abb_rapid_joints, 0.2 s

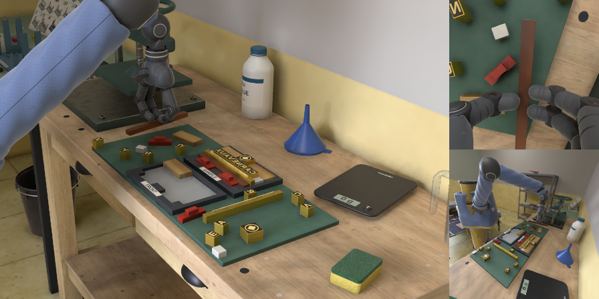R joints -34 144 37 100 -70 39 69, 752 -360 940, -1 0 -100, 32 95 0, 11, tips 0 -18 159, 15 16 160, -15 15 160. Torso joints 398. Base. Camera -679 -1281 1626, 81 41 -42, 45 -89 1
MoveAbsJ [-34.1,143.6,37.1,100.5,-69.9,38.9,68.8], vmax, fine, tool0;
g_MoveTo 10.7;
Set_thumb [0.0,-17.7,159.0];
Set_index [15.2,15.5,160.1];
Set_middle [-15.2,15.4,160.5];
Set_torso [398.3];
Set_base [0.0,0.0,0.0];

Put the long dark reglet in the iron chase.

MoveAbsJ [-29.0,140.1,34.5,105.0,-71.3,38.9,55.4], vmax, fine, tool0;
g_MoveTo 0.0;
Set_thumb [0.0,-9.3,154.3];
Set_index [15.2,9.0,157.0];
Set_middle [-15.2,9.0,157.7];
Set_base [0.1,0.0,0.0];
